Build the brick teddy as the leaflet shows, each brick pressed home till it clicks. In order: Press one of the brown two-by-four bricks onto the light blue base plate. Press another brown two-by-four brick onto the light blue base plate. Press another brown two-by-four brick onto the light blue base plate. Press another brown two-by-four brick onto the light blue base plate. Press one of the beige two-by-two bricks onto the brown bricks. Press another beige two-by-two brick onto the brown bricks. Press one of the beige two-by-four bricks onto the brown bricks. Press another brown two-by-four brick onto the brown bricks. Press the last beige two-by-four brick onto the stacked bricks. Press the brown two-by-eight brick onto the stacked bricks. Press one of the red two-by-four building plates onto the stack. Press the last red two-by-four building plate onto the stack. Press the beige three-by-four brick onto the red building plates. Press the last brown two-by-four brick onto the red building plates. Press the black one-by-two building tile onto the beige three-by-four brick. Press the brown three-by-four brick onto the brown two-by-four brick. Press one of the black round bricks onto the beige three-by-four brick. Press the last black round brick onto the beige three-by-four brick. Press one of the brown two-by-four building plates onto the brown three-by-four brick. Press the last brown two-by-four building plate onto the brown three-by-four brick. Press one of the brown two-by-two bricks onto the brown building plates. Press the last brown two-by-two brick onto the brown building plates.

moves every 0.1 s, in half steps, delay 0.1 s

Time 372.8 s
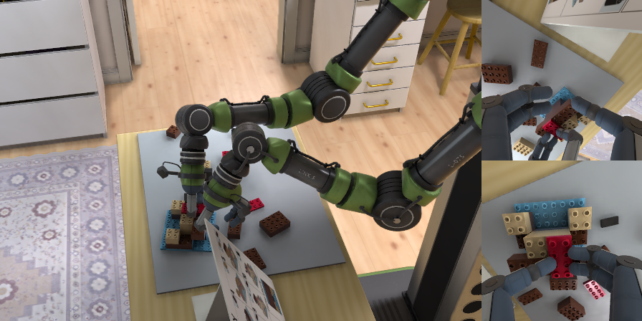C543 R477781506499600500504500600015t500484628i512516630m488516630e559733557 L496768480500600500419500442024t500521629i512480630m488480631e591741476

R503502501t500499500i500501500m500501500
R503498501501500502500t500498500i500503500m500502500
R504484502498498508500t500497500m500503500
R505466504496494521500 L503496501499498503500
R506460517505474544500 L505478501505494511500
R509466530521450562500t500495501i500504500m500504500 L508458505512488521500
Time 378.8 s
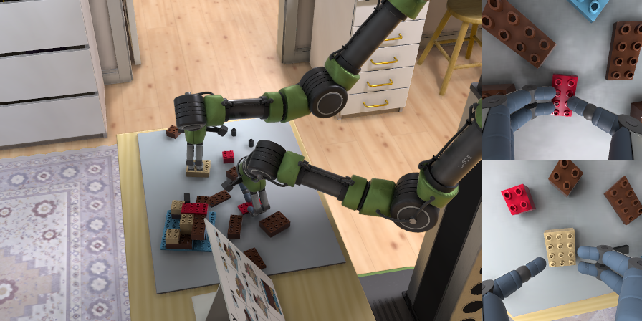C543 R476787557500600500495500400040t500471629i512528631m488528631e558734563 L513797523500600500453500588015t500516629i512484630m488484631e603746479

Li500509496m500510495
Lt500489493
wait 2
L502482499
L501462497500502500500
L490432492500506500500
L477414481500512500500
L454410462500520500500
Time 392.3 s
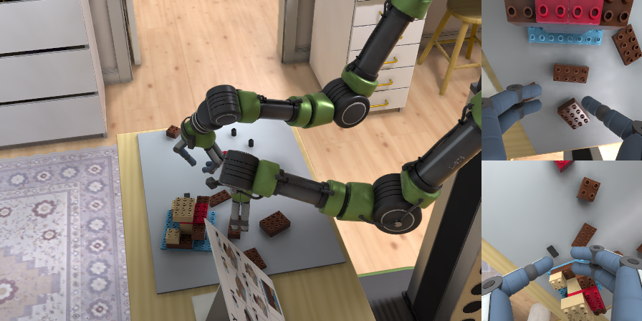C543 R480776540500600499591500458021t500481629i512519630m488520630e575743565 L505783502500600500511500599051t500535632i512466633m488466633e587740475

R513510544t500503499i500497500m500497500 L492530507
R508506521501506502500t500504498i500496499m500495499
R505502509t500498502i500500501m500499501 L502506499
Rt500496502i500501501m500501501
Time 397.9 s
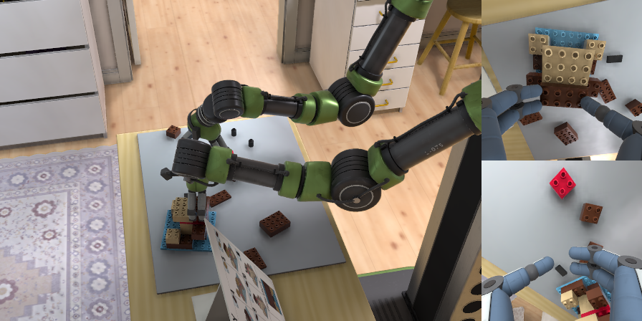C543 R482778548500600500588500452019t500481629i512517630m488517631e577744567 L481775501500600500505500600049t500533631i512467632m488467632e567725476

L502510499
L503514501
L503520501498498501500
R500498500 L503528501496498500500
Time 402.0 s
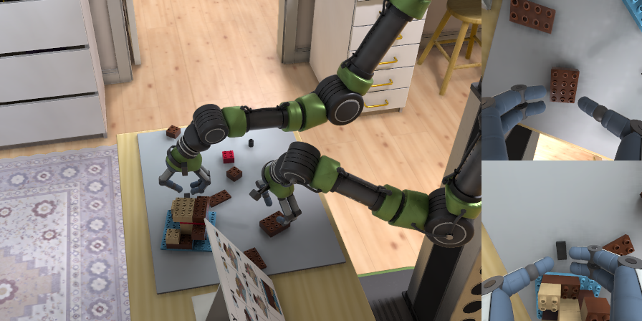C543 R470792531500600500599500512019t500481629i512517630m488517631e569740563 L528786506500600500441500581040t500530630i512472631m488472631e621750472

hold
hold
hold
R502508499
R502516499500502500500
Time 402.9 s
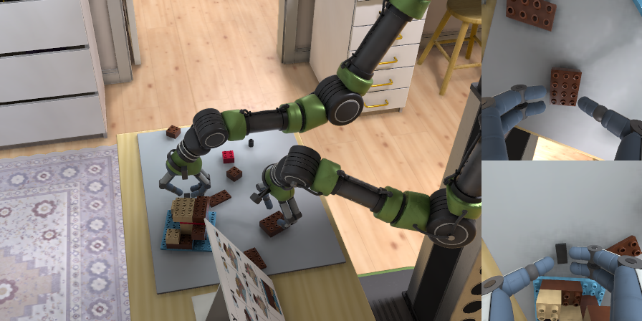C543 R470796530500600500599500511019t500481629i512517630m488517631e569740563 L528787506500600500441500581040t500530630i512472631m488472631e621750472

R503514501
hold
hold
hold
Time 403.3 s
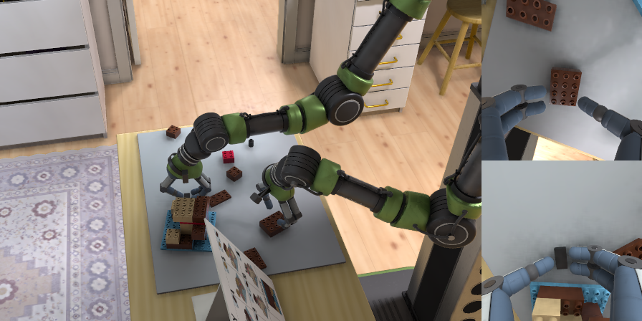C543 R470798530500600500599500511019t500481629i512517630m488517631e569740563 L528787506500600500441500581040t500530630i512472631m488472631e621750472

Rt500504500i500496500m500496500
Rt500505500i500495500m500495500
R502500499t500505500i500495500m500495500
Rt500505500i500495500m500495500
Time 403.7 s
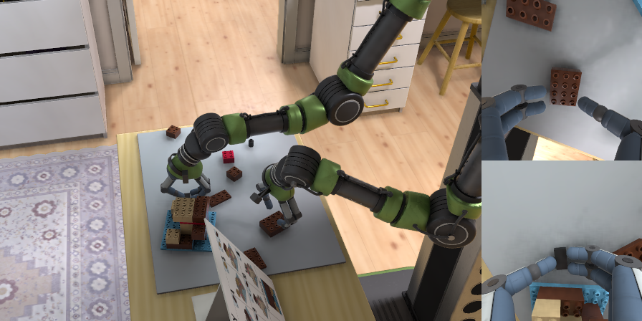C543 R470798530500600500599500511011t500486629i512513630m488513631e569740563 L528787506500600500441500581040t500530630i512472631m488472631e621750472

Rt500502500i500498500m500499500
Rt500501499i500499499m500499499
Rt500503497i500498498m500498498
Rt500503498
R501500502i500497499m500497499
hold
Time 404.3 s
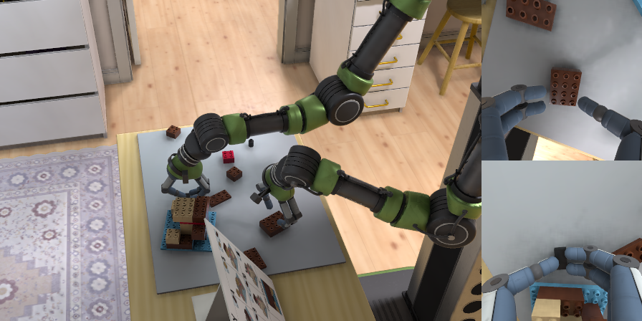C543 R470798530500600500599500511007t500488628i512512630m488512630e569740563 L528787506500600500441500581040t500530630i512472631m488472631e621750472

hold
R501498502
R501496502
R501492502
R502488499
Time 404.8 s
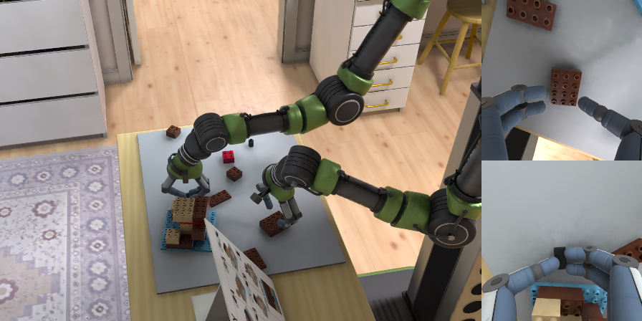C543 R470798530500600500599500511007t500488628i512512630m488512630e569740563 L528787506500600500441500581040t500530630i512472631m488472631e621750472

hold
hold
R503496501
Rt500503498
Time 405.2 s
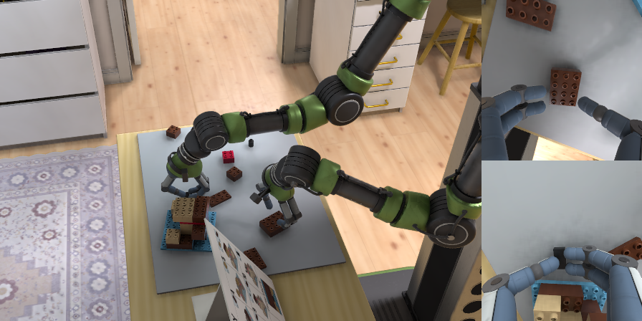C543 R470797530500600500599500511006t500488629i512511630m488511630e569740563 L528787506500600500441500581040t500530630i512472631m488472631e621750472

hold
hold
R503482501
R502460499
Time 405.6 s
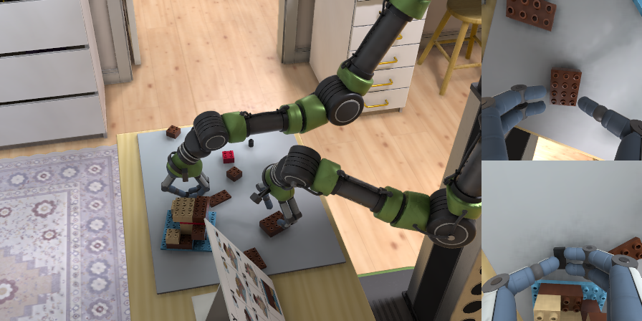C543 R470797530500600500599500511007t500488628i512511630m488512630e569740563 L528787506500600500441500581040t500530630i512472631m488472631e621750472

R500430493
R500408481500504500500
R498396459500508500500
R497394437500510500500
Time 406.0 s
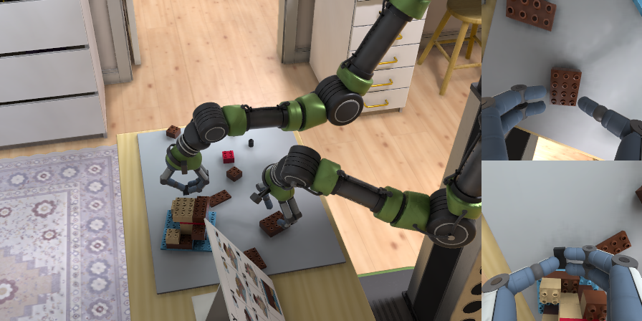C543 R470785529500600500600500510007t500488628i512511630m488512630e567739561 L528787506500600500441500581040t500530630i512472631m488472631e621750472

R493400415500514500500
R493408404500516500500
R492422395500518500500
R492440397500516500500
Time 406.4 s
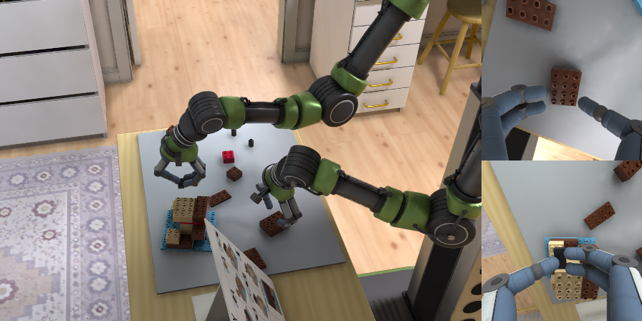C543 R469769515500600500600500502007t500488628i512511630m488512630e561733552 L528787506500600500441500581040t500530630i512472631m488472631e621750472

R496484423500512500500
R498526454
R501546483
R502544496
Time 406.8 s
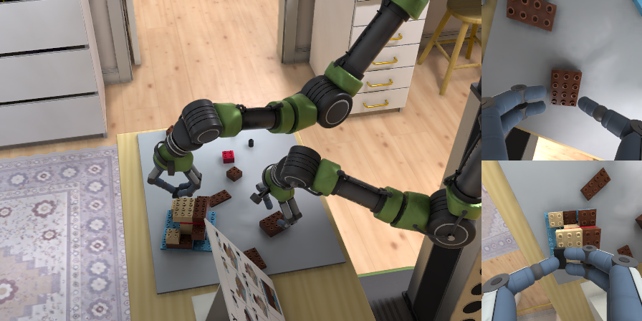C543 R468767503500600500600500495007t500488628i512511630m488512630e558728546 L528787506500600500441500581040t500530630i512472631m488472631e621750472

R501528502
hold
hold
hold
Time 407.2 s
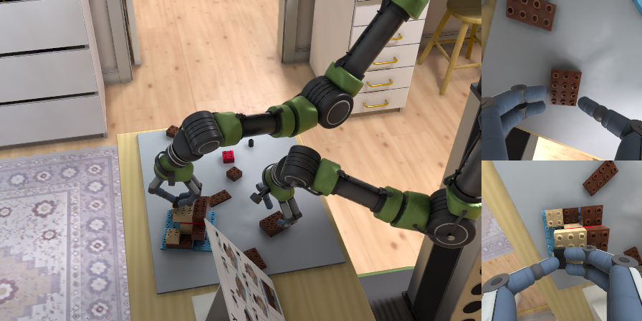C543 R467772502500600500600500495007t500488628i512511630m488512630e558729546 L528787506500600500441500581040t500530630i512472631m488472631e621750472

hold
R504500502500500507500
R505502501501500513500
R505504501501500513500
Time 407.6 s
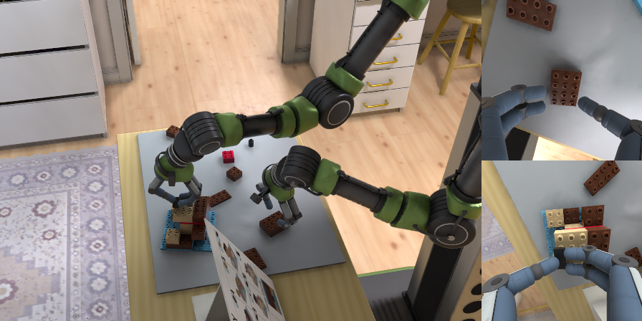C543 R468773503497600500600503495007t500488628i512511630m488512630e560730547 L528787506500600500441500581040t500530630i512472631m488472631e621750472

R504504500
R503506501500500504500
R503506501
R503506501
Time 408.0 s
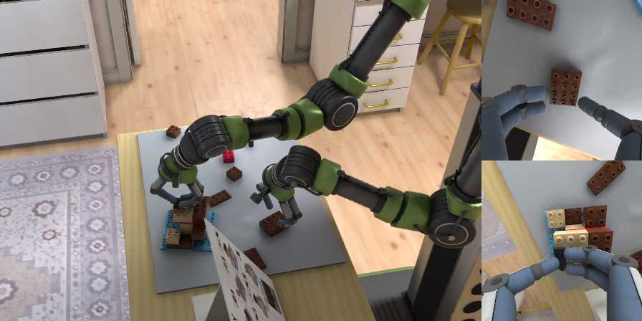C543 R468774503493600501600507495007t500488628i512511630m488512630e562732547 L528787506500600500441500581040t500530630i512472631m488472631e621750472

R503506501
R503506501
R503508501
R503510501i500499500m500498500
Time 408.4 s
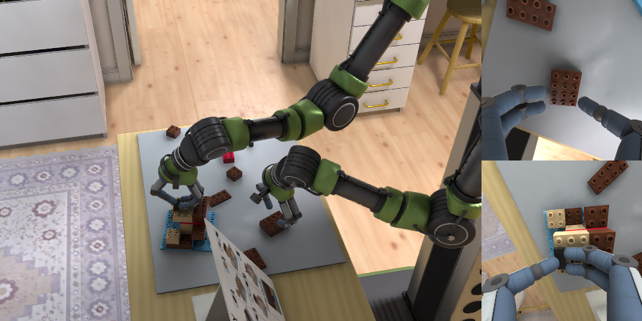C543 R468775503493600500600507495007t500488628i512512630m488512630e562732548 L528787506500600500441500581040t500530630i512472631m488472631e621750472

R503510501
hold
R503504501
R503502501
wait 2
R503500501t500502499i500499500m500499500
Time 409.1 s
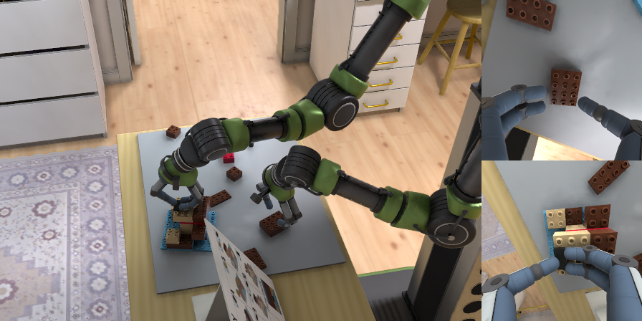C543 R468775503493600500600507495007t500488628i512512630m488512631e562732548 L528787506500600500441500581040t500530630i512472631m488472631e621750472

R503496501t500499500i500499500m500499500
R503490501t500498500i500502500m500502500
R503484501499500498500t500497500i500503500m500503500
R508484502500500488500m500504500
R514488501499500475500t500498501i500502500
R516492500500500472500
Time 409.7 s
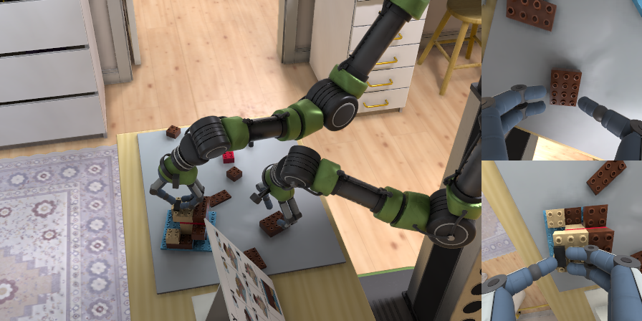C543 R468773503496600500600504495012t500485628i512514631m488514631e560730547 L528787506500600500441500581040t500530630i512472631m488472631e621750472

R514498501499500475500t500499501i500501500
R510502501
R505506501
R503512501
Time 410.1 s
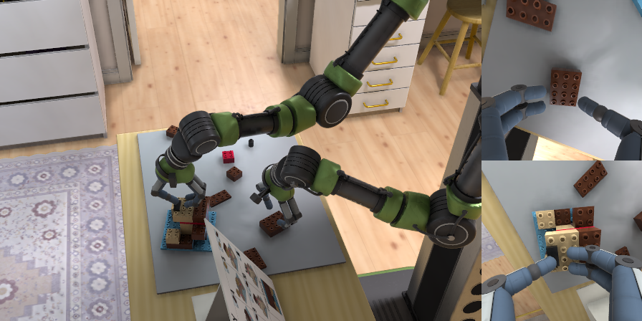C543 R471773502509600500599491495014t500484629i512515631m488515631e557728546 L528788506500600500441500581040t500530630i512472631m488472631e621750472

R503516501
R503516501
R503512501t500498501
R504500502t500498502
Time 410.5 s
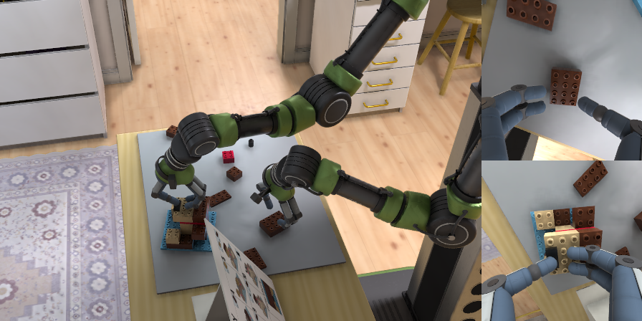C543 R470775502509600500599491495013t500486628i512515631m488515631e557727546 L529787506500600500441500581040t500530630i512472631m488472631e621750472

R505486501t500497503
R505476501t500497503
R503468501t500497502
R503472501t500499500
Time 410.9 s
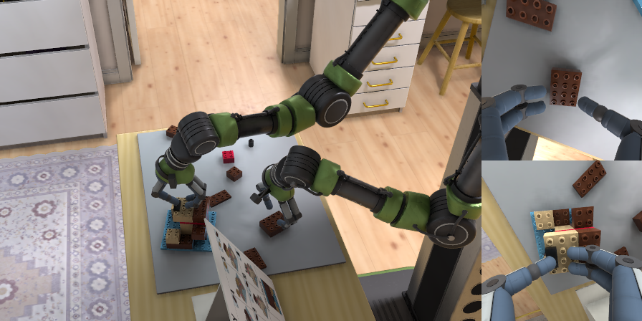C543 R471773502509600500599491495015t500483630i512515631m488515631e557728546 L528788506500600500441500581040t500530630i512472631m488472631e621750472

Rt500501499
hold
hold
hold
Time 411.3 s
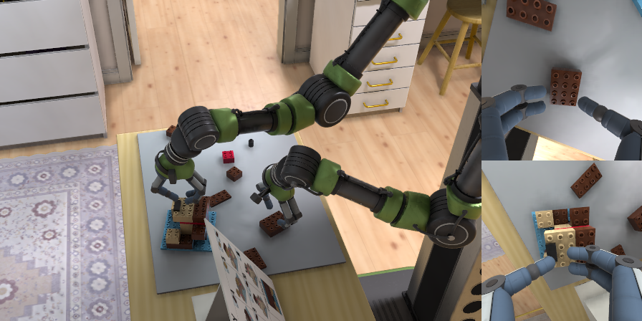C543 R471770502509600500599491495015t500483629i512515631m488515631e556727546 L528787506500600500441500581040t500530630i512472631m488472631e621750472

L501512502
L499526503
L499534503
L501532502
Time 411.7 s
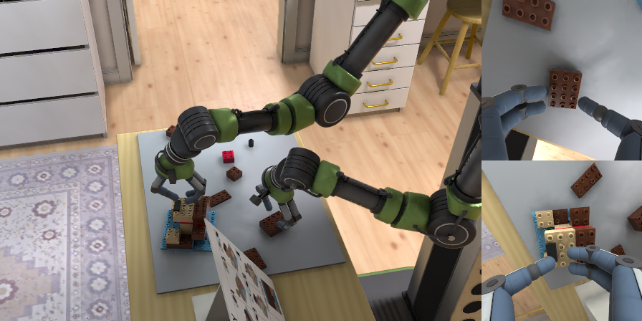C543 R471770502509600500599491495015t500483629i512515631m488515631e556727546 L528791506500600500441500581040t500530630i512472631m488472631e621750472

L501522502
hold
L501504502
hold
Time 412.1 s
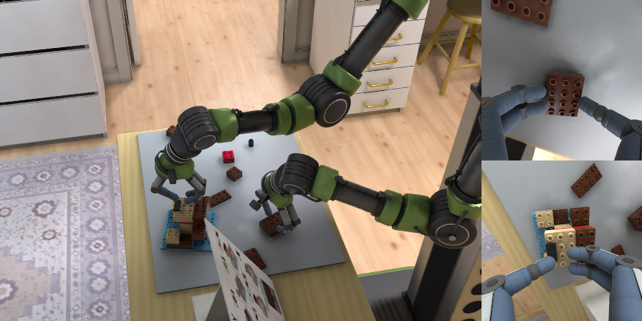C543 R471770502509600500599491495015t500483629i512515631m488515631e556727546 L528794506500600500441500581040t500530630i512472631m488472631e621750472

hold
L503500501t500495500i500505500m500505500
hold
L503500501t500495500i500505500m500505500
Li500505500m500505500
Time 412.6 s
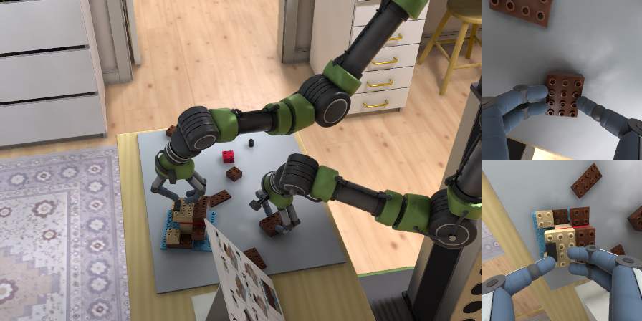C543 R471770502509600500599491495015t500483629i512515631m488515631e556727546 L528794506500600500441500581033t500526630i512476631m488476631e622750472

Lt500497498i500502499m500502499
Lt500491495i500505497m500505497
Lt500486493i500508496m500508496
Lt500486492i500510496m500509496
Lt500486493m500510496
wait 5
L501500502
hold
hold
R506500517500508500500t500498500i500502500m500502500 L501480502501500506500
R514502538500518500500 L501462502499506514500
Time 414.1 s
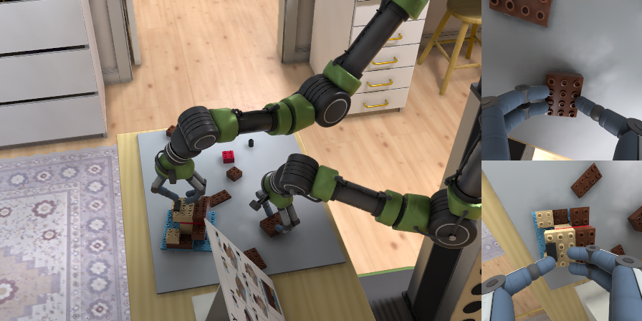C543 R471770502509600500599491495015t500483629i512515631m488515631e557727546 L528794506500600500441500581033t500526629i512476631m488476630e622750472

R525506569501530502500 L497450502487530533500
R535508593502542503500 L489448502472558550500
R542510612502550503500 L479454501455580560500
R545512625504556502500 L475462501444592566500
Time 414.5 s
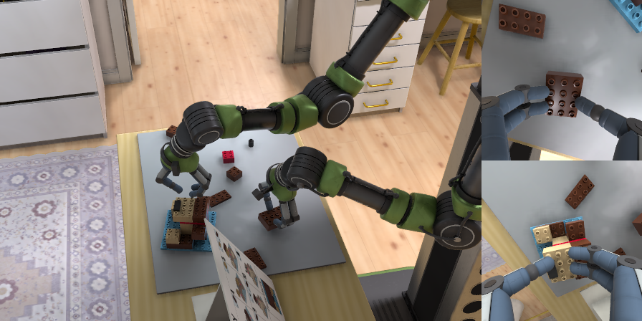C543 R474771514508600499597492477019t500482629i512517631m488517631e563734553 L526786506480598493458498591033t500526629i512476631m488476630e627751471

R544514627504556502500 L469468500439596565500
R545516629504558502500 L468472498434598565500
R545516629504558502500 L467474496432598562500
R547516628504558502500 L466474495430598561500
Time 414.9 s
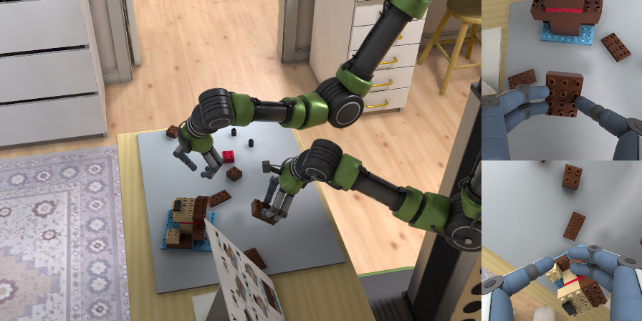C543 R481774535506600498585494447019t500482629i512517631m488517631e571741561 L520781506439578484507526596033t500526629i512476631m488476630e633751469

R546516626504558502500 L465476496426598559500
R546516626505558501500 L462474495425598557500
R546518626505558501500 L461476493423598554500
R544520627504558502500 L460476492422596552500
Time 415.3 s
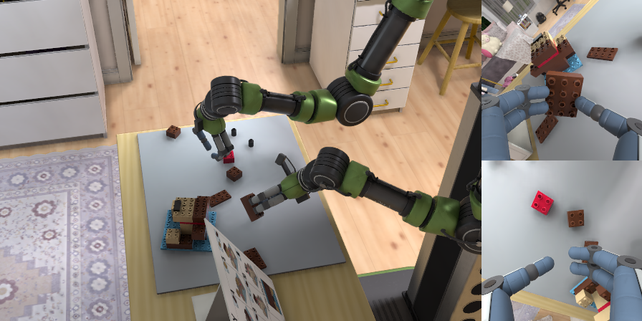C543 R489777556504600498562496422019t500482629i512517631m488517631e578745569 L513776505412548500538569562033t500526629i512476631m488476630e636750468

R544520627504558502500 L458478493419596551500
R546522626504556502500 L457476491418596550500
R547524624504556502500 L457476491416596546500
R543528617504554502500 L457476491414596543500
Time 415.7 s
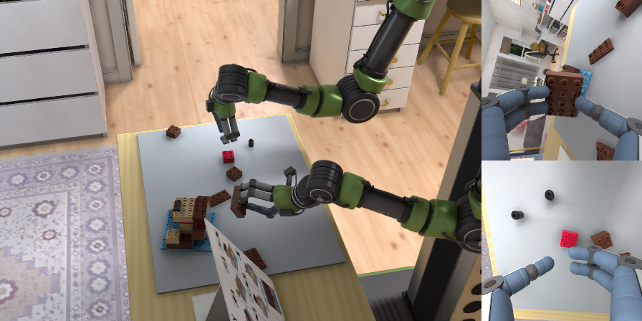C543 R496780578501600498533498406019t500482629i512517631m488517631e584747575 L505772504410529534532595502033t500526629i512476631m488476630e633751469

R536532602504546502500 L455476492411594542500
R530536580503536501500 L455476492411594538500
R521538550503524501500 L455476492410594536500
R511534526 L456476494409594532500
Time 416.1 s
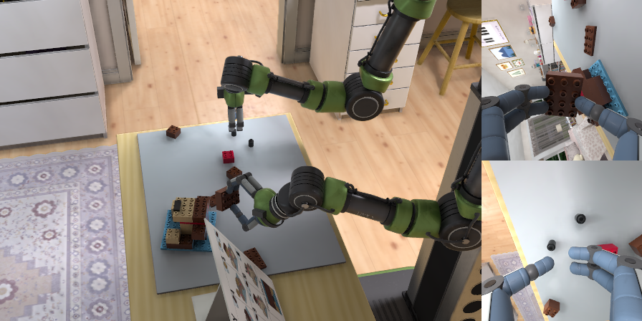C543 R501786594500600499508499400019t500482629i512517631m488517631e588748578 L498768504430535563495585447033t500526629i512476631m488476630e620750470

R505524509 L457476495408596530500
L457476495407596528500
L460478496407596524500
L461480498406596522500
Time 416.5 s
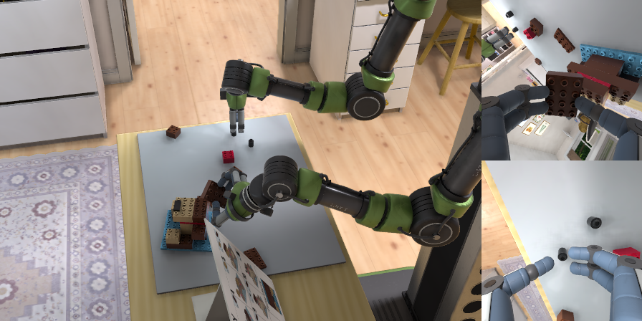C543 R502790596500600500505500400019t500482629i512517631m488517631e589748578 L491765503460561568447545428033t500526629i512476631m488476630e604747472

L462480499406596519500
L462482502407596516500
L462486502407594512500
L464490503409592508500
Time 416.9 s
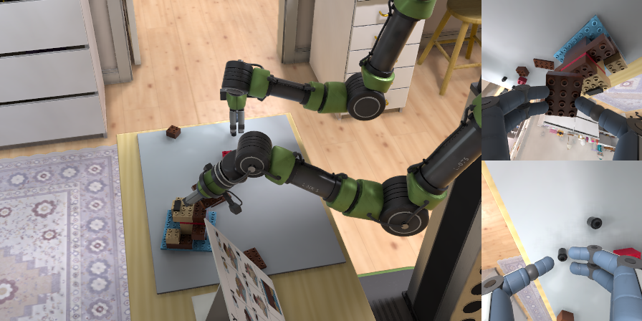C543 R502790596500600500505500400019t500482629i512517631m488517631e589748578 L485763503484589543410505456033t500526629i512476631m488476630e589741476

L472504503421580501500
L478516502439564495500
L488530500462540491500
L495532499479520489500
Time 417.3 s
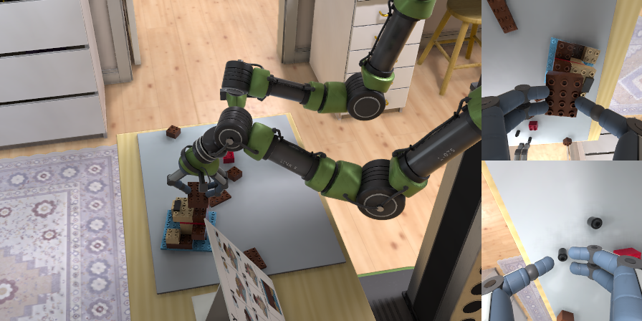C543 R502790596500600500505500400019t500482629i512517631m488517631e589748578 L480765502495600506400495500033t500526629i512476631m488476630e580735481

L501524497492506491500
hold
hold
hold
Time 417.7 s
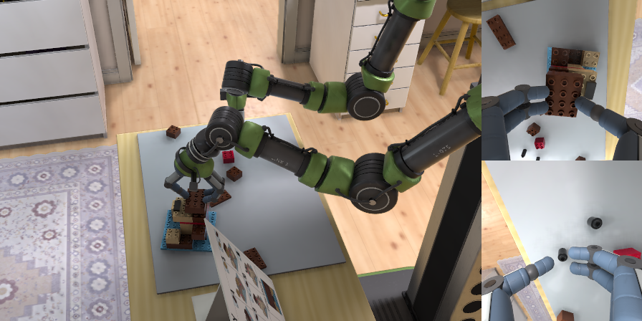C543 R502790596500600500505500400019t500482629i512517631m488517631e589748578 L479768502500600500400500505033t500526629i512476631m488476630e579734482

L502500499
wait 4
R501498497 L503498498
hold
hold
hold
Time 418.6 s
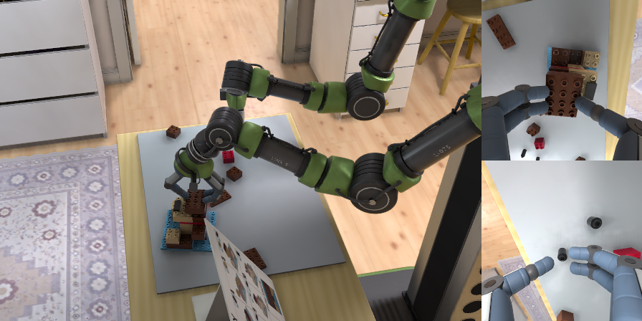C543 R502790596500600500505500400019t500482629i512517631m488517631e589748578 L479769502500600500400500505033t500526629i512476631m488476630e579734482

L503500498500502500500
L505504497499502498500
L505506497
L503508498
L503506498
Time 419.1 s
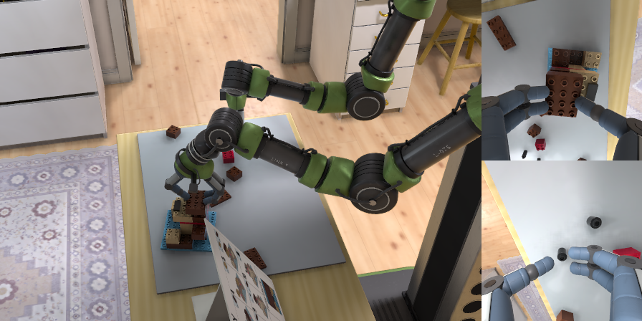C543 R502790596500600500505500400019t500482629i512517631m488517631e589748578 L480769502501600500400501506033t500526629i512476631m488476630e579734482

L502508499
L502510499
L502514499
L503522498499500498500
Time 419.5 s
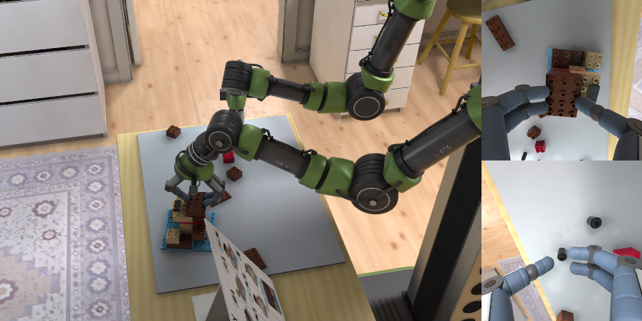C543 R502790596500600500505500400019t500482629i512517631m488517631e589748578 L480771502501600500400501506033t500526629i512476631m488476630e579734482

L503530498500500496500
L503538498499500491500
L503542498498500489500
L503542498498500485500
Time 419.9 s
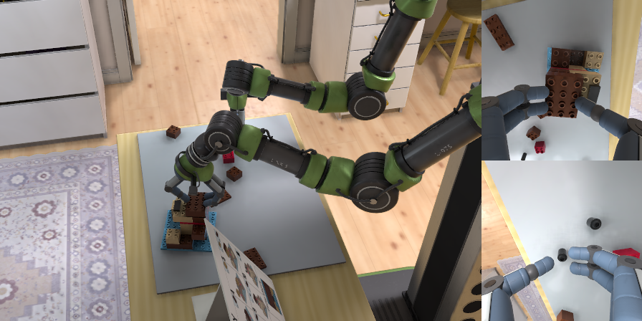C543 R502790596500600500505500400019t500482629i512517631m488517631e588748578 L479771502502600499400502506033t500525628i512475630m488475629e577733482

L503540498500500484500
L505538497500500496500
L508538498502500511500
L510536497500500523500
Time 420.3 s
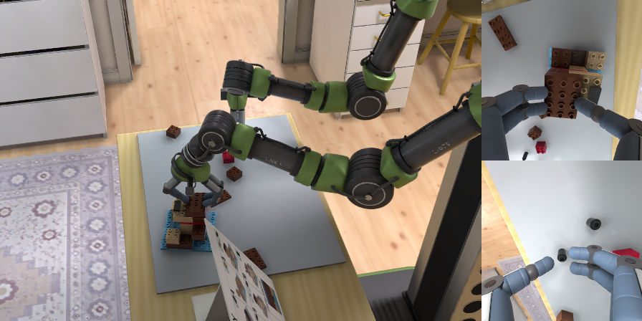C543 R502790596500600500505500400019t500482629i512517631m488517631e588748578 L479772502506600499400506506033t500525627i512474629m488474628e576732482

R499498498 L510534497500500528500
L508524498500500516500
L505512497501500502500
L501506497500500488500
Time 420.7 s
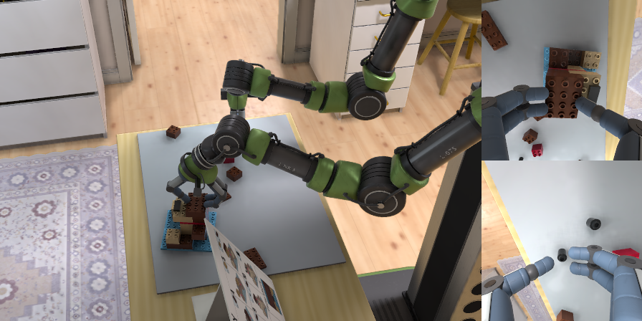C543 R502790596500600500505500400019t500482629i512517631m488517631e588748578 L480772502493600500400493506033t500527629i512477627m488477627e583737481

L499500498500500484500
L501498497499500487500
hold
hold
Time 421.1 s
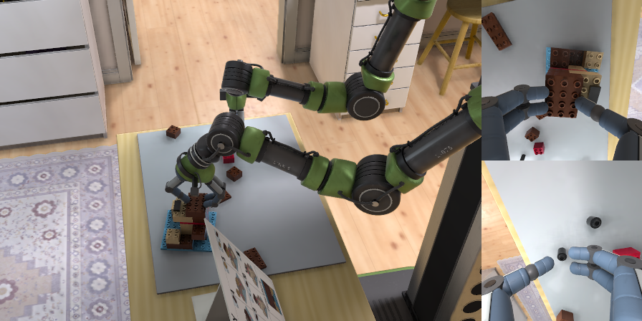C543 R502790596500600500505500400019t500482629i512517631m488517631e588748578 L480772502500600500400501506033t500526629i512476630m488476630e579734482

hold
L503502498
hold
R502504499 Lt500487494i500511495m500511496
R502512499
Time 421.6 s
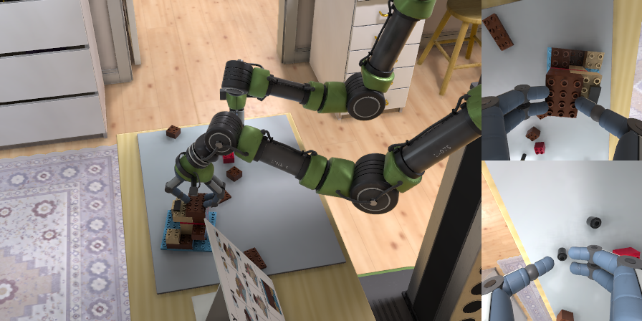C543 R502790596500600500505500400019t500482629i512517631m488517631e589748578 L480772502501600499400501506033t500526629i512476630m488476630e579734482

R502520499500498500500
R502524499
R501524497
R501522497
